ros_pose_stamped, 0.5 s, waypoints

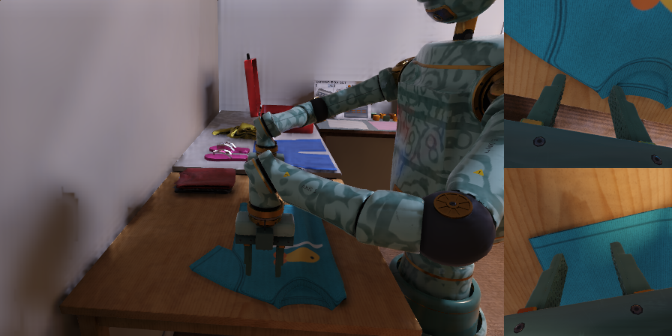R 514 -125 63, 0 0 -100, -100 -1 0, 49. L 510 262 65, -1 0 -100, -100 0 1, 49. Base. Camera 511 789 485, 5 -93 -35, -100 -6 2
right_pose: {position: {x: 0.5145, y: -0.1247, z: 0.0633}, orientation: {x: 0.711, y: -0.703, z: -0.002, w: 0.000}}
right_gripper: {position: 0.0494}
left_pose: {position: {x: 0.5098, y: 0.2624, z: 0.0645}, orientation: {x: 0.709, y: -0.705, z: -0.002, w: 0.002}}
left_gripper: {position: 0.0491}
base: {forward: 0.0000, left: 0.0000, turn_left: 0.000}

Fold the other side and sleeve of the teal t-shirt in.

right_pose: {position: {x: 0.5146, y: -0.1253, z: 0.0154}, orientation: {x: 0.711, y: -0.703, z: -0.001, w: 0.000}}
left_pose: {position: {x: 0.5078, y: 0.2609, z: 0.0157}, orientation: {x: 0.709, y: -0.705, z: -0.002, w: 0.002}}
